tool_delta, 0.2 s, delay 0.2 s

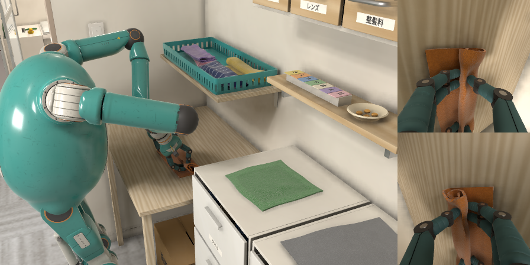R -77 836 1443, 45 87 21, -80 49 -34, 12, tips 0 -15 145, 12 14 147, -12 14 146. L -140 837 1584, 46 87 16, 80 -49 35, 11, tips 0 14 145, 12 -14 147, -12 -14 147. Base. Camera 868, -1 43 90, 100 3 0

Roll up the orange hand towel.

R500507496488500501514t500493501i500507500m500507500 L500493495512500500514t500508501i500493500m500493500 B500500500
